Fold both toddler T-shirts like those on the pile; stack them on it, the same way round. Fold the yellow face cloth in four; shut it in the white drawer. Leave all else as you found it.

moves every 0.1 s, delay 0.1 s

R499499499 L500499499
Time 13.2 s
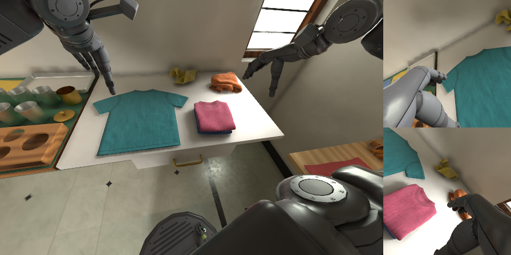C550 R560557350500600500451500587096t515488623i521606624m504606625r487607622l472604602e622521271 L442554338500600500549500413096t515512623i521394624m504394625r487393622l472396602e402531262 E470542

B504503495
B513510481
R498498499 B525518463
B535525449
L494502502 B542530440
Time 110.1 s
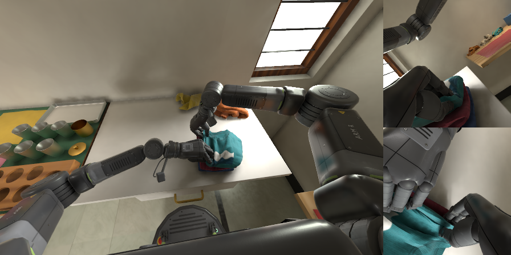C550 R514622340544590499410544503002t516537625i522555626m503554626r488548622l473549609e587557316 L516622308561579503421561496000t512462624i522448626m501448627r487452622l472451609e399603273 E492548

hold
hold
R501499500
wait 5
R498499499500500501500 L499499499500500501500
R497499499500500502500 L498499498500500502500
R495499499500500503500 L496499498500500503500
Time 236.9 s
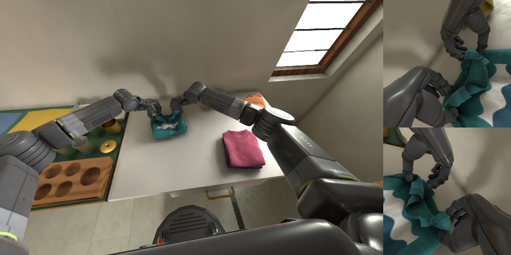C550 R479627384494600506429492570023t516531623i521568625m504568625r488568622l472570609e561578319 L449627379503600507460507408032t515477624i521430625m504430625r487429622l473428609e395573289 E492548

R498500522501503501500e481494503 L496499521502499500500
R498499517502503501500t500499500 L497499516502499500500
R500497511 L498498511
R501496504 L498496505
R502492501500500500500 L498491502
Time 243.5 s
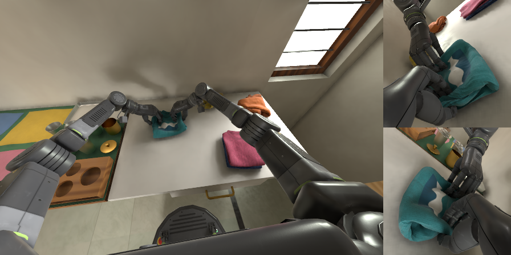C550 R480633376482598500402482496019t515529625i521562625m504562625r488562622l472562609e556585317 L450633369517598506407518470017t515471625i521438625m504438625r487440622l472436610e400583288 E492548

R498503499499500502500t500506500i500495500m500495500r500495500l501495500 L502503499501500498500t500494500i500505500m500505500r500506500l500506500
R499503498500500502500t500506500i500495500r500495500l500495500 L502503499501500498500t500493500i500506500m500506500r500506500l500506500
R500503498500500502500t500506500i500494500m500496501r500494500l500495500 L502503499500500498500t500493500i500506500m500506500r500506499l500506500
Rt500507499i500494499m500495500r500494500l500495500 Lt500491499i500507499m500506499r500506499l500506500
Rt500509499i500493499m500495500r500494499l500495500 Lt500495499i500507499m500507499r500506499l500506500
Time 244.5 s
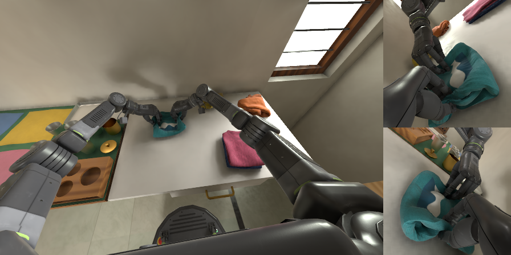C550 R479633376477597500403477496005t515534626i522554627m504555625r486551623l472549609e556586316 L451633370522597507408523470002t515464626i521447626m504447626r487452622l473451610e400584288 E492548

Rt507548472i497473486m501486494r502491496
Lm502514493
Lt507453472i497526486
hold
Ri498472486
hold
Rt507547472
hold
Ri497471486m503486493
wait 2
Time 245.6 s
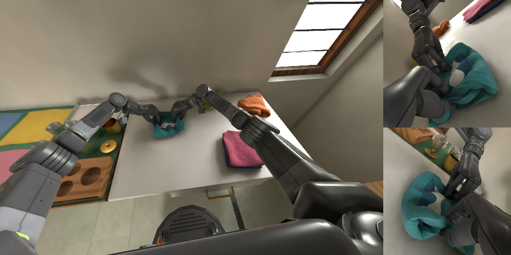C550 R478633375477597500403477496003t514537625i522555627m502554625r486549622l472549609e556586316 L451633370522597507408523470000t515463625i521447626m501448625r487452622l473451610e400584288 E492548

hold
R503499499500501500500 L500499497501500501500
R503494498502501501500 L500494496502499500500
R504486496504502502500 L500486494504499500500e485495491
R504479493505502502500 L500479493506498499500i497527486
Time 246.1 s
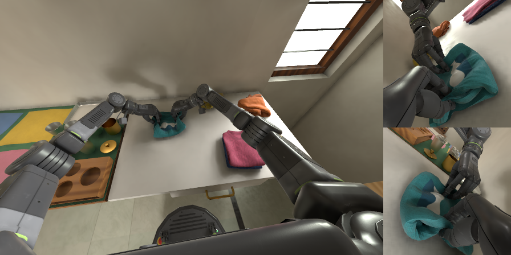C550 R479631374476597502403476496003t515537625i522555627m502554625r487547622l472549609e560587315 L451631368522597510408524470000t515463625i521447626m501448625r487452622l473451610e397584285 E492548

R504475491505502503500e524497498 L500475491507498499500t507453472
R504476491505501503500t507548472 L501476491506499499500
R505477492506502503500 L502477492506500500500
R506478492506503502500 L503478493506500500500
R508479490505504502500 L505479492506500500500
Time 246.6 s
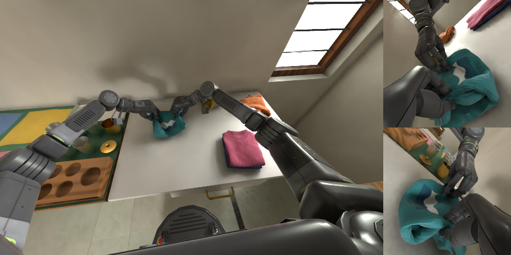C550 R481620371472595513404472497002t515537625i522555627m502554626r487546621l472549609e571586314 L452620366522595521408528471000t515462625i521447626m501448625r487452622l473451610e389581280 E492548

R510479489505504502500i496470485 L507479491505500500500
R512480488505504502500m503485493 L510480490505500500500
R513480488505504501500 L511480491506500500500
R511484490504503501500 L510484493505501500500
R508489492503502501500 L507488495503501500500
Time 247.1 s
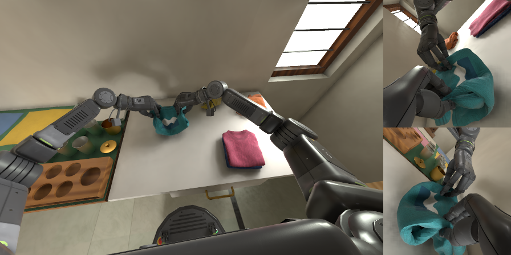C550 R486610367471593523405470501002t515537625i522555627m501554626r487546621l472549609e583584311 L456610362523593530408531475000t515462625i521447626m501448626r487452622l473451610e385579277 E492548

R505494495502501501500t507548472 L503494497
L501497498
hold
Lm504514493
hold
hold
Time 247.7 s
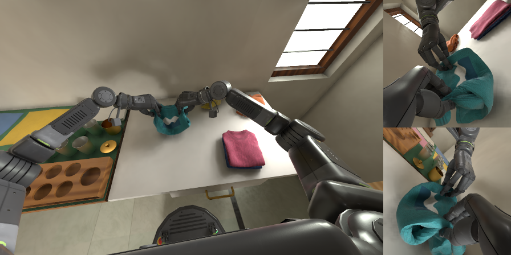C550 R487609366470592525405469501002t515537625i522555627m501554626r487546621l472549609e585584310 L457609362523592531408531475000t515462625i521447626m502448626r487452622l473451610e385578277 E492548

hold
hold
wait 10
R501500499 L501499499
R502503498499500499500 L502503498
R504507497498500499500 L503507496499500500500e500500501
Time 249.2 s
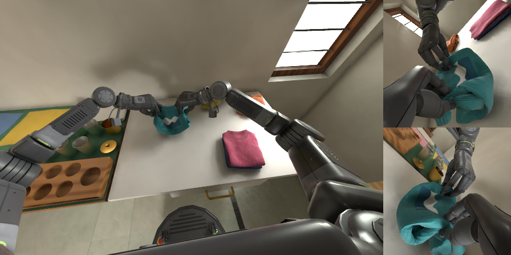C550 R487609366470592524405469501002t515537625i522555627m501554626r487546621l472549609e585585310 L457609361523592531408531475000t515462625i522447626m502447626r487452622l473451610e385579277 E492548

R506512495497499499500 L505513494497501500500
R508516493496499499500e505503497 L507515493496501501500
R508518492496499499500 L508518492495501501500
R508518492495499498500 L508518492495501501500
R507518492495499498500 L507519492495501501500
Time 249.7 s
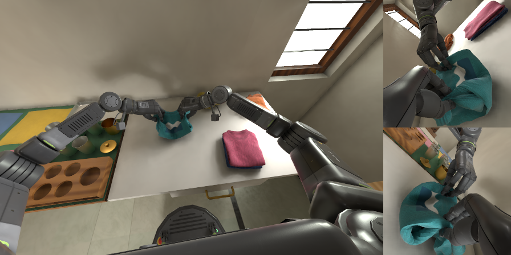C550 R490617362472594517404471502002t515537625i522555627m501554626r487546621l472549609e587586308 L460617358523595524407528475000t515462625i522447626m502447626r487452622l473451610e386580277 E492548

R507518492495499498500 L507518492494502501500
R507519492494498498500 L507518493494502501500
R506519493493498498500 L507517493493502501500
R505519492493498498500 L507518493493501502500
R505518492494499497500 L506517493493501502500
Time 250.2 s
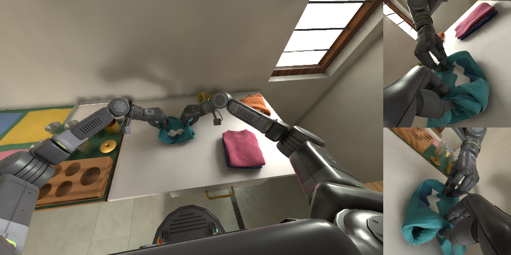C550 R493627359475597506403475502002t515537625i522555627m501554626r487546621l472549609e586589306 L464627354521597512406524475000t515462625i522447626m502448626r487452622l473451610e390584280 E492548

R505515493495499497500 L505514494494501501500
R503511495496499498500 L504510496495501501500
R502506497
hold
L500502498
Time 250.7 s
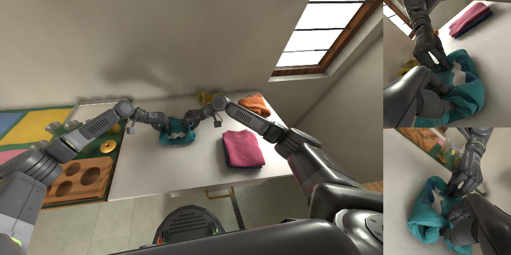C550 R495632357477597501403477501002t515537625i522555627m501554626r487545621l472549609e586591306 L465631353520598506406521474000t515462625i522447626m502447626r487452622l473451610e392585281 E492548

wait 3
L499502498t505458477i497523489m502511494r500498500l499497500
L497502497499500501500t502481491i499505496m502497498r500491500l496488501
L495501497499500503500t500512499i499484499m501481499r500477501l498474501
L494500497499500504500t500523500i499479500m501477500r500476501l500476500
L494499497499500504500t500528500i499477499m501480499r501484499l502483499e496492500
L494497497499500503500t500524499m501489500r501490499l502492499
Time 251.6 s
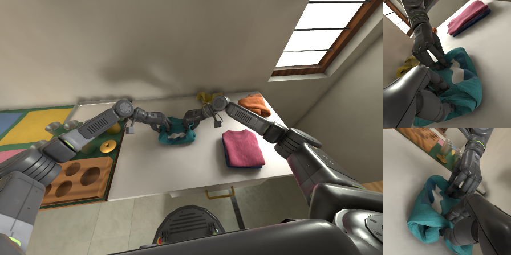C550 R495632357477597501403477501002t515537625i522555627m501553626r487545621l472549609e586591306 L463631352516599504405517474029t515474625i521431626m503428625r487430623l471427611e391583281 E492548

L495495498500500502500t500508499i500495499m501497500r501494499l501495499
L496495498500500502500t500499500
L497495498m500501500r500498500
L497494498500500501500t500496501i500501501
L498493498500500501500
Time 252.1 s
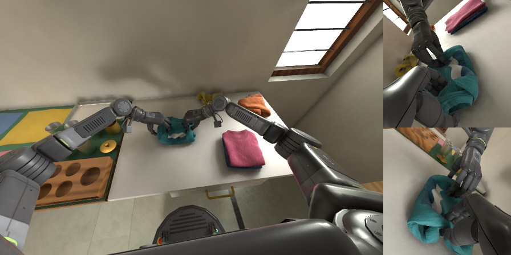C550 R495632357477597501403477501002t515537625i522555627m501553626r487545621l472549609e586591306 L461630351513599503404513474048t515485624i521422625m504422625r488422622l472420609e390581281 E492548

L498492499i500501500
L498492499499500501500
L498491498
L498490498500500501500
L499490499500500501500
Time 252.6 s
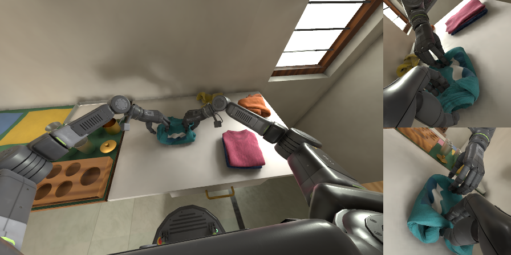C550 R495632357477597501403477502002t515537625i522555627m501553626r487545621l472549609e586591306 L459626351511599503404512474046t515484625i521423625m504423625r488422622l472420609e389579281 E492548

L500491499500500501500
L501493499
hold
hold
hold
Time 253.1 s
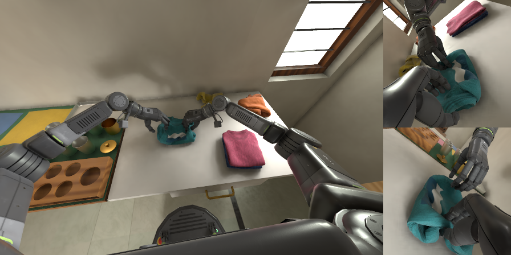C550 R495632357477597501403477502002t515537625i522555627m501553626r487545621l472549609e586591306 L459623351510599503404511474046t515484625i521423625m504423625r488422622l472420609e388577281 E492548

R503500499500500499500t506543476i497474488m504488494r501500499l500502500 Lt500499500i500501500m500501500r500504500l500504500
R506499499500500498500t502521490i498491495m503499497r499511501l498508501 Lt501488498i500505499m500503499
R507498500500500497500t500493499i499510499m502513500r499524502l499519501 L500499499t500498500i500502500m500502500r500502500l500502500
R506497500t500482500i500517499m501519500r499523502l500521500 Lt500492499i500504500m500502500r500504500l500504500
R503497500500500498500t500479499i500519498m501517499r501515500 L500496501500498500500t501481495i500511498m500506499r500505500l500504500
R501496499m501511499r501510499l501508499 L500492504500496500500t500499500i500500501m499500500r500502500l500501500
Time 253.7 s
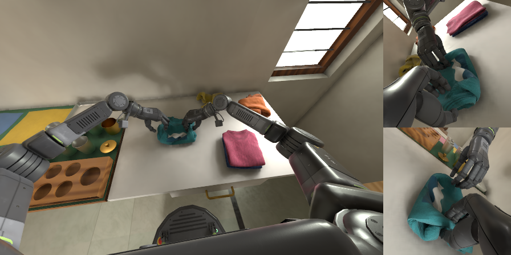C550 R497632357480598500402480502024t515529625i521567626m503568626r486567622l471568610e587589306 L459623351510599503404511474036t515477624i521427625m504425625r488427622l472425609e388577281 E492548

R503492500500501497500t500495499i500504499m501503499r501505499l501506499 L499489507500493501500t500506501i500498501m500501501r500498500l501498500
R506488501500503495500 L498488510500491501500t499513503
R506486503500507495500t500502501i500497501 L498489512500489500500
R503487503499510497500 L499492512500488500500
R501487507499512498500 L499494513500488501500t500501500
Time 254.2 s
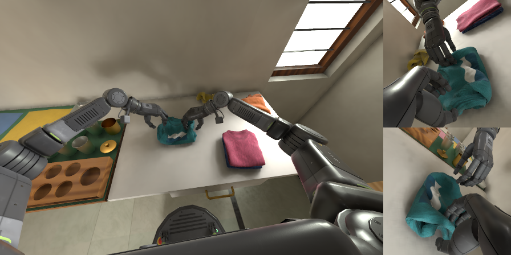C550 R499628358487599501401487508039t515520624i521574625m505574625r488574621l472576609e588586307 L458619356509599504409510460037t515479625i521427626m504427626r488426622l473424609e388575282 E492548

R499486510499513498500e501489505 L499494513500488501500
R498487513500513498500e498488506 L498494514500488501500e503491505
R498487516500513498500 L497496514500488501500
R497487519500512499500 L497496516500488501500
R497488522500512499500 L497497516499488501500
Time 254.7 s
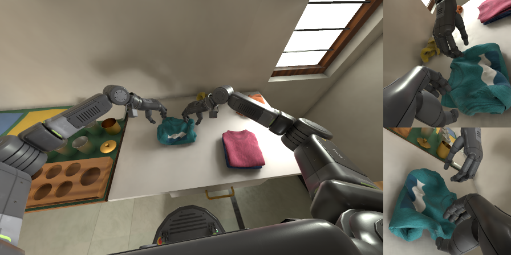C550 R499622365490600502405490530038t515520625i521573626m505574625r488574621l472576609e587581310 L457617363507600505419508442037t515479624i521427626m504427626r488426622l473424609e390572285 E492548

R497488525500513498500 L498497516500488500500
R496488526500512498500 L498497516500488501500
R497489522500510498500 L498498513500490501500
R497492517500507499500 L498497510500492501500
R499495509500504500500 L499499505
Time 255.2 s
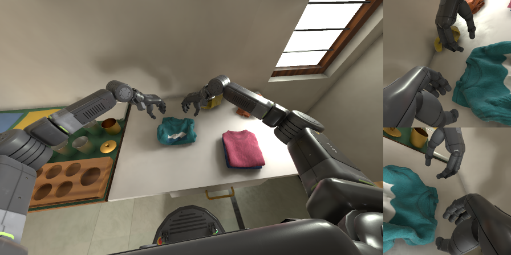C550 R497617376494600503412493547038t515520625i521573626m505574625r488574621l472576609e580577314 L456617371505600505432507427037t515479624i521427626m504427626r488426622l473424609e393570288 E492548

R500498503500502500500
L500499499
hold
hold
R501499497501497500500 L500499495500503499500
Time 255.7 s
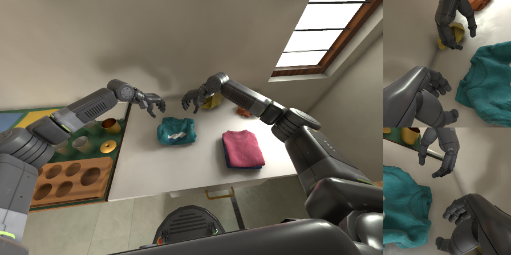C550 R497616378494600503414493550038t515520625i521573626m505574625r488574621l472576609e580577315 L455616372504600505433507426037t515479624i521427626m504427626r488426622l473424609e393570288 E492548

R502500496501493501500 L500500490501507499500
R504501494501489502500 L499501485501512498500
R505503493501486502500 L499503482501516498500
R505505493501484503500 L499505481501518498500
R504507493500483503500 L499507483502517498500
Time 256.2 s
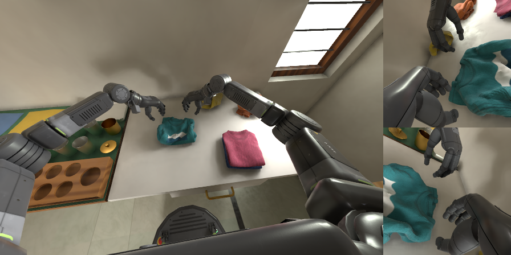C550 R499618376490599503406490532038t515520625i521573626m505574625r488574621l472576609e581579314 L455618366508600505420510441037t515479624i521427626m504427626r488426622l473424609e390573285 E492548

R504508494500483502500 L499508486502517498500
R503509494501484502500 L500509488501517498500
R502511495501487502500 L501511490501515498500e503507501
R501514494500491502500e495505500 L501513492501511498500
R501517495500495501500 L500517493
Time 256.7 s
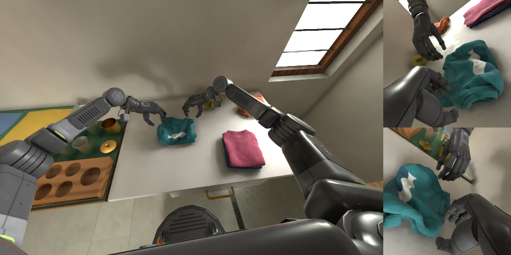C550 R500623373486599501401486509038t515520625i521573626m505574625r488574621l472576609e578582313 L455623360513599505408514464037t515479624i521427626m504427626r488426622l473424609e390577283 E492548

R501518496 L500519495500502500500
R501518496 L501520496
R501514498 L501514498
R501508499 L500508498
L500502499
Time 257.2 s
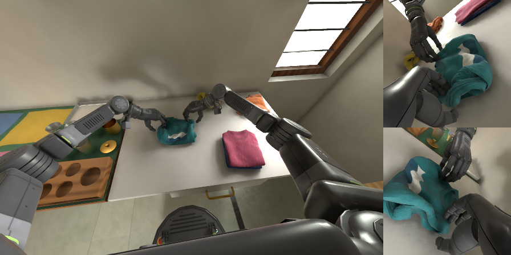C550 R500632372486599501401486507038t515520625i521573626m505574625r488574621l472576609e578586312 L455632359513599505407514466037t515479624i521427626m504427626r488426622l473424609e391581282 E492548

hold
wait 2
Rt500503500i500496500m499498501r500498500l500496500 L501499499t500497500i500504500m500504500r500503500l500502500
R500499499t500505500i500494500m499496501r500495500l500494500 Lt500495500i500506500m500506500r500505500l500504500
Rt500505500i500494500 L502499499t500495500i500506500r500505500l500504500
R499499499t500505500i500494500m500494500r500495500l500495500 Lt500495500i500506500m500506500r500505500l500505500
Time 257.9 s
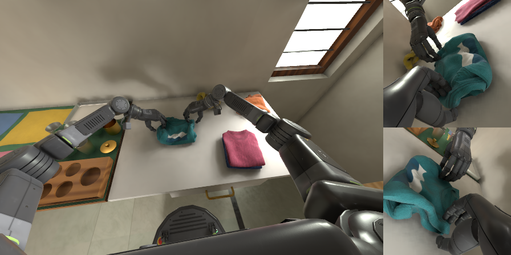C550 R500632372486599501401486507030t515524625i521568626m504571626r488570621l472571609e578586312 L456632359513599505407514466028t515475624i521432626m504432626r488430622l473428609e392581282 E492548

Rt500505500i500494500m500494500r500495500l500495500 Lt500496500i500506500m500506500r500506500l500505500
Rt500505500i500494500m500494500l500495500 Lt500496500i500506500m500506500l500505500
Rt500505500i500493500m500494500r500495500l500495500 L501499499t500495500i500507500m500506500r500506500l500505500
Rt500505500i500493500m500494500r500495500l500495500 Li500507500m500506500r500506500l500505500
Rt500505500i500493500m500494500l500495500 Lt500495500i500507499m500506499r500506500l500505500
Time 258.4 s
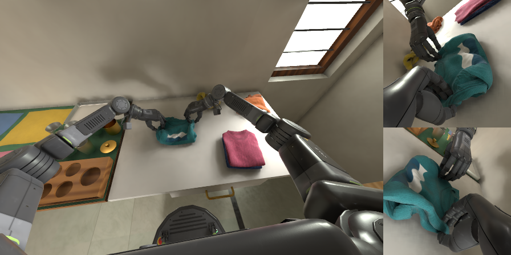C550 R500632372486599501401486507015t515531625i521560626m504562626r488563621l472564609e577586312 L456632359513599505407514466013t515469625i521441626m504440626r488438622l473435609e392581282 E492548

Rt500505499i500492499m500494499r500495500l500495500 L501499500t500495500i500507499m500507499r500506500l500505500
Rt500505499i500492499m500494499r500495500l500495500 Lt500495500i500507500m500506500r500506500l500505500
R499499499t500505500i500492499m500494500l500495500 L501498499t500495500m500505500r500506500l500505500
Ri500493498m500495500r500495500l500495500 Lt500494500i500506499m500506500r500506500l500505500
Rt500505500i500493498m500495500r500495500l501495500 L500499499t500494499i500507498m500507499r500506500l500505500
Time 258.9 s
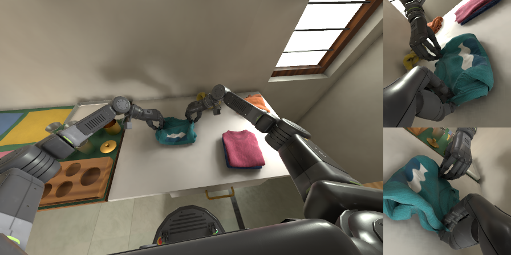C550 R499632372486599501401486507004t515535625i521553626m504554626r488556622l472556609e577586312 L456632359513599505407514466002t515465625i521447626m504448626r488447622l472443609e392581283 E492548

Rt500508499i500496499m500494499r500495500l501495500 Lt500492499r500506499l500505500
Rt500504499i499498499m500494499r500495500l500495500 Lt500488496i499507497m500504497l500507500
Rt501521493i498488496m501494497r500494500l500496500 Lt503471488i498516493m501508495
Rt504537483i497479491m502490495 Lt505457477i497525488m501513493
Rt507549472i497473486m502487492 Lt506454473i497528486m501514492
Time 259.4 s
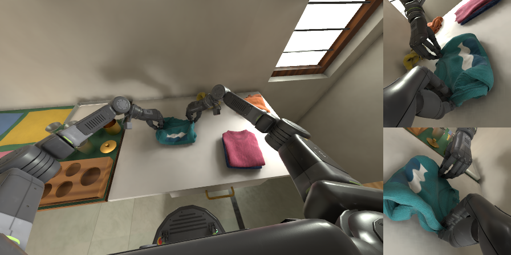C550 R499632372486599501401486507001t515535626i521551626m504551626r488548622l472550609e577586312 L456632359513599505407514466000t515462625i521447626m505450626r488453621l472451609e392581283 E492548

hold
hold
Lt506454472
R501499499 Li496528485m501514492
Rt506545473m502487493
R501495498 L500495498
